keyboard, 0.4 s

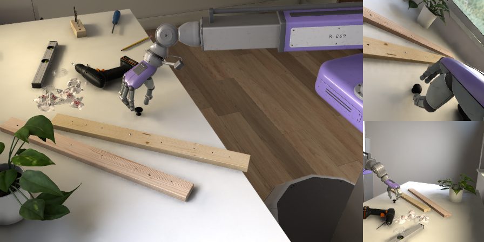R -97 799 1050, 0 100 0, -82 0 -57, 37, tips 15 22 122, 21 73 123, 4 74 123, -13 74 119, -28 76 107. Camera 842, 3 63 77, 100 -5 0

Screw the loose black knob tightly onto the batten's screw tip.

> f16 x16 thumb 0 7 1 index 0 -4 0 middle 0 -10 0 ring 0 -9 0 little 0 -9 0
